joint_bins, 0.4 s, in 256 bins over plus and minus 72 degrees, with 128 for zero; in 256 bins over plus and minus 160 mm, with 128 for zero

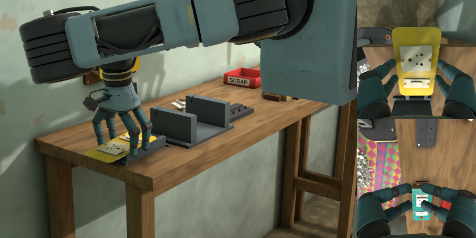R joints 104 91 -104 108 -90 89 -163, 394 -432 144, 0 0 -100, 100 0 0, 14, tips 19 -15 109, 19 15 109, -19 15 109, -19 -15 110. L joints 74 38 -90 103 -103 80 65, 445 121 34, 0 -8 -100, 100 -1 0, 76, tips 19 46 131, 19 -46 131, -19 -46 131, -19 46 131. Torso joints 673. Base. Camera -313 898 434, 59 -75 -31, -79 -62 0

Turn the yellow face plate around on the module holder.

128 128 128 128 128 128 128 31 128 128 128 128 128 128 128 128 128 128 128 128 128 128 128 128 128 128 128 209 128 135 128 128 120 128 128 120 128 128 136 128 128 128 128 128
